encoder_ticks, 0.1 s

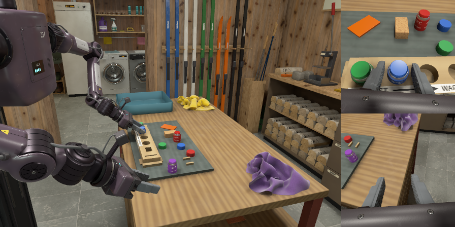R joints 7 94 -46 120 1 -3 -106, 484 -292 1033, 71 42 -57, 50 -86 -1, 45. L joints 54 68 -124 118 48 -49 -110, 433 277 921, 80 9 -60, 10 -99 -1, 45. Torso joints 857. Base. Camera 505 -786 1414, 6 93 -36, 100 -6 1
2124,3118,1528,3416,2064,2016,843,45,2659,2816,638,3388,2594,1492,802,45,857,0,0,2048

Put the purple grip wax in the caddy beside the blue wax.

2124,3119,1527,3417,2065,2016,843,45,2660,2819,638,3391,2593,1491,800,45,857,0,0,2048
